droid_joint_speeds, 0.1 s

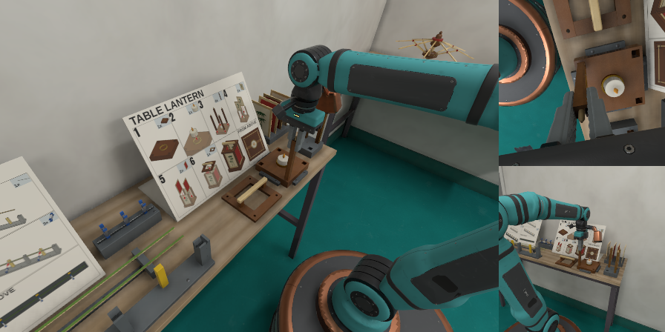R joints -2 -22 122 0 80 84, 425 15 938, 0 0 -100, 99 14 0, 14. Base. Camera 82 524 1372, 54 -53 -66, -66 -75 6

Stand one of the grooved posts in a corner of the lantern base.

[0.00, 0.00, 0.01, 0.00, -0.01, 0.00, 1.00, 0.000, 0.000, 0.00]
